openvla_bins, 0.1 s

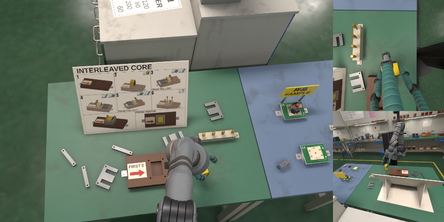R 141 203 1247, 33 29 90, 75 50 -43, 65. Base. Camera 2088, 5 -45 -89

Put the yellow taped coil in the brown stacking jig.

111 126 127 128 129 133 106 128 128 128
